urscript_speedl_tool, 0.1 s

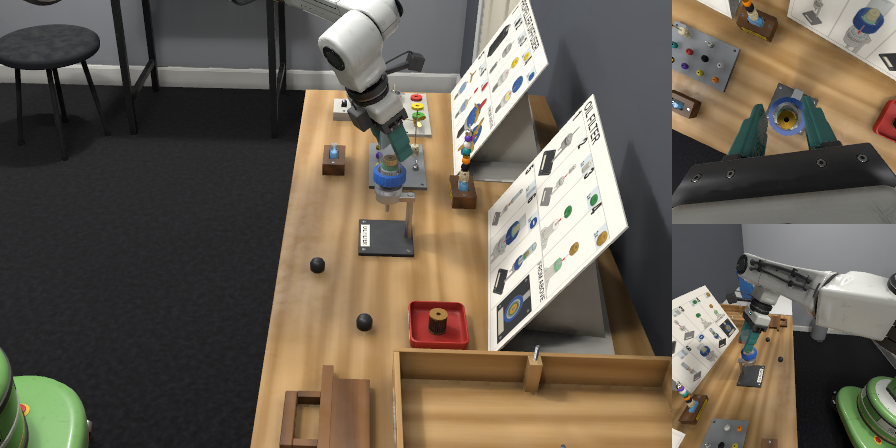R 109 658 1228, 37 90 23, 52 0 -85, 44. Base. Camera 1652, 1 56 83, 100 -1 0

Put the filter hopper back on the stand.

speedl(in_tool([-0.012, 0.001, 0.017, 0.00, 0.00, 0.00]), a=5)
rq_move(150)
set_base([0.000, 0.000, 0.00])
